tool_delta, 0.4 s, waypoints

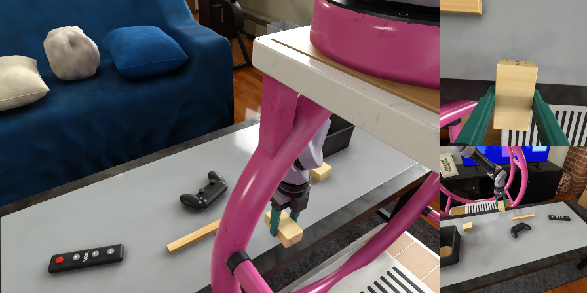R 145 597 441, 0 100 0, 88 0 48, 46. Camera 662, -1 62 78, 100 1 0

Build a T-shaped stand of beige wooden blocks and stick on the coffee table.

R541466417500500479490
